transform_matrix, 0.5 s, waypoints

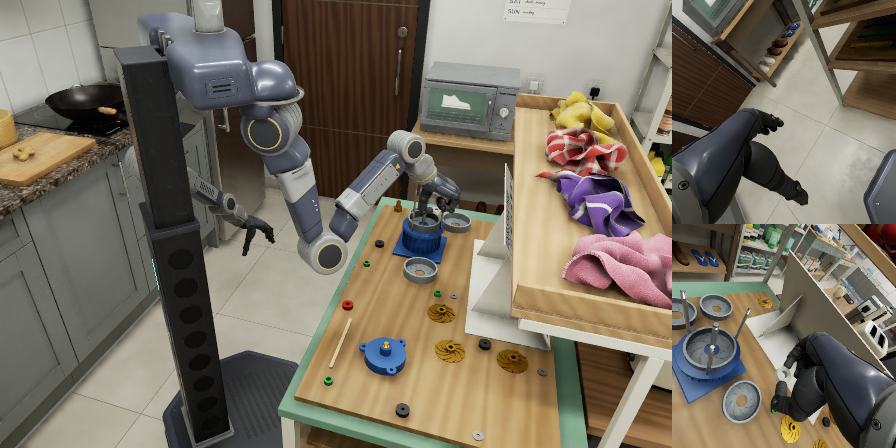R 501 -249 1008, 1 6 -100, 96 -27 0, 10, tips 17 28 106, 18 63 108, 6 44 68, -10 41 61, -22 40 55. L 191 288 669, 0 0 -100, -96 -29 0, 96, tips 15 12 123, 21 -106 124, 4 -106 125, -13 -107 122, -28 -104 102. Base. Camera -243 -1087 1655, 40 75 -53, 89 -46 2
right matrix: 0.271 0.962 0.013 0.501 0.961 -0.272 0.056 -0.249 0.057 -0.003 -0.998 1.008; gripper: 0.010; thumb: 0.017 0.028 0.106; index: 0.018 0.063 0.108; middle: 0.006 0.044 0.068; ring: -0.010 0.041 0.061; little: -0.022 0.040 0.055
left matrix: 0.295 -0.956 0.000 0.191 -0.956 -0.295 -0.001 0.288 0.001 0.001 -1.000 0.669; gripper: 0.096; thumb: 0.015 0.012 0.123; index: 0.021 -0.106 0.124; middle: 0.004 -0.106 0.125; ring: -0.013 -0.107 0.122; little: -0.028 -0.104 0.102
base: 0.000 0.000 0.000

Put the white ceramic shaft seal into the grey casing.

right matrix: 0.271 0.963 0.014 0.551 0.961 -0.271 0.060 -0.152 0.062 -0.003 -0.998 1.037; gripper: 0.007; thumb: 0.017 0.030 0.106; index: 0.018 0.061 0.107; little: -0.021 0.040 0.055
left matrix: 0.295 -0.956 0.000 0.191 -0.956 -0.295 -0.001 0.289 0.001 0.001 -1.000 0.669
